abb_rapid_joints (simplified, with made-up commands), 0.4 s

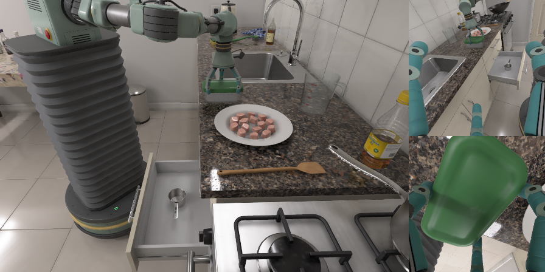R joints 58 89 -66 96 -122 97 -67, 355 -583 973, 1 -2 -100, -71 -70 0, 122, tips 0 -71 147, 59 35 147, -58 34 147. L joints 50 26 -29 90 -90 98 -161, 477 34 1153, -26 -95 -16, -95 21 24, 142, tips 0 82 147, 71 -41 147, -71 -41 147. Torso joints 432. Camera -366 -1159 1377, 59 56 -58, 69 -73 0
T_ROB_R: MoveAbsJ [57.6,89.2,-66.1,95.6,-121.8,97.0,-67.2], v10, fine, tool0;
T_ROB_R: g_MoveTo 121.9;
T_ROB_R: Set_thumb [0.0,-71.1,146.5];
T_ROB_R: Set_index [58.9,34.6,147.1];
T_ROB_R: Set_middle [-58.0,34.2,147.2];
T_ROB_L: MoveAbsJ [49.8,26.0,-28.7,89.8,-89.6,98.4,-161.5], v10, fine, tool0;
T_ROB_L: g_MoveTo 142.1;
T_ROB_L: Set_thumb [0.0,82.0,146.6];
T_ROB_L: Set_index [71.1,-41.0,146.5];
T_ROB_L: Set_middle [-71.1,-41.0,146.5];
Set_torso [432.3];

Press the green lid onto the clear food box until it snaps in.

T_ROB_R: MoveAbsJ [57.2,88.5,-66.5,95.3,-122.5,97.3,-67.2], v20, fine, tool0;
T_ROB_R: g_MoveTo 103.4;
T_ROB_R: Set_thumb [0.0,-71.9,146.5];
T_ROB_R: Set_index [58.5,34.2,147.1];
T_ROB_R: Set_middle [-57.9,34.5,148.2];
T_ROB_L: MoveAbsJ [50.0,25.9,-28.8,89.6,-89.7,98.4,-161.4], v10, fine, tool0;
